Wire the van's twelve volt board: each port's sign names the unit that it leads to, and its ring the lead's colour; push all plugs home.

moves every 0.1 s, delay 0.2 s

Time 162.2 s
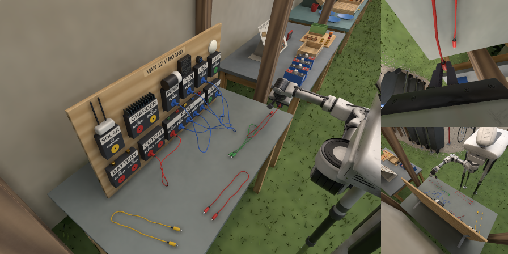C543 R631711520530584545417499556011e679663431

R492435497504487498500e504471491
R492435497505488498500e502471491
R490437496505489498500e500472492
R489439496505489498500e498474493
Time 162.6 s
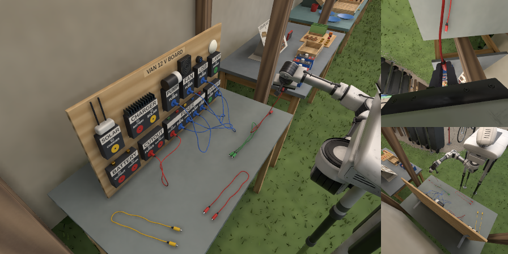C543 R628683519523580555408499540011e680650427

R490442496506490498500e498477493
R490445496507491498500e498479493
R489449495507492499500e498482494
R489452495507492499500e497483495
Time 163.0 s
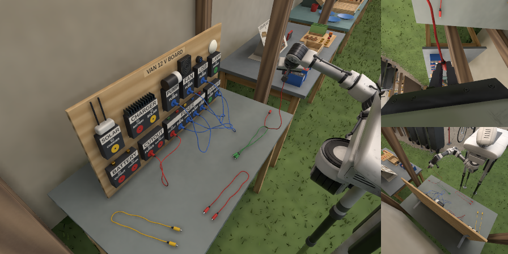C543 R623657517516574565403500525011e679639424

R489455495507493499500e496485496
R488456495507493499500
R488457495507493499500e494496504
R488458495507494499500e493498506
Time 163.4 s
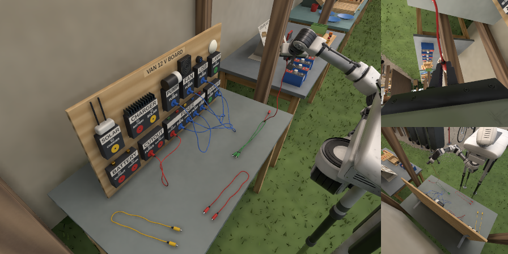C543 R618636515510567573401500514011e678633422

R489458495507494500500e493493503
R488457494507494500500e493490500
R489457494507494500500e490496506
R488457494507494500500e489497508
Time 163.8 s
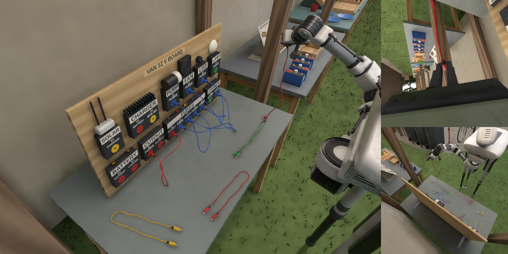C543 R613618513503559581400499504011e675630424

R488458495507493500500e488495508
R488457494507493500500e486497510
R489457494507494501500e484497511
R488457495507494501500e481498513
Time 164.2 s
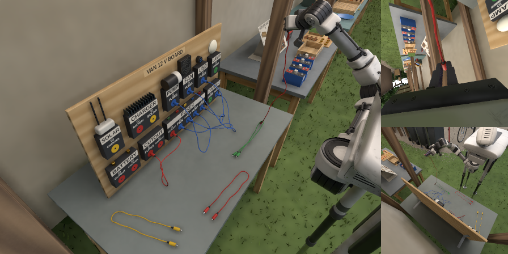C543 R608599510495551586400500494011e669629428

R488457494508494501500e477499515
R487457493508494501500e473499516
R483459488507492501500e474495512
R476463481506490502500e476493509
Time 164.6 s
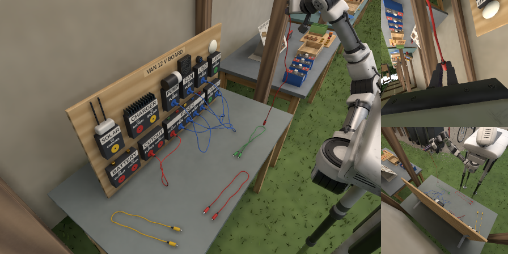C543 R603580508486541590401500485011e659628434

R466478469505487501500
R456495458503485501500
R452506453501484500500
R451510451500484500500e487503507
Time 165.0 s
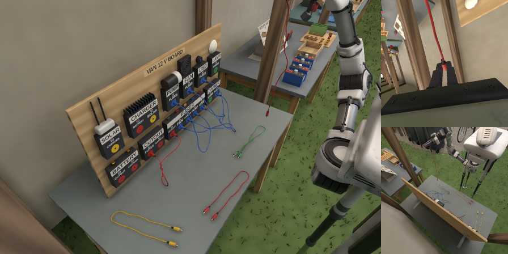C543 R591568498471534589405500469011e651627438

R451512451499484500500e486502507
R452513450499484500500e482502508
R453517451498484499500e480504509
R454521452498485498500e478505509
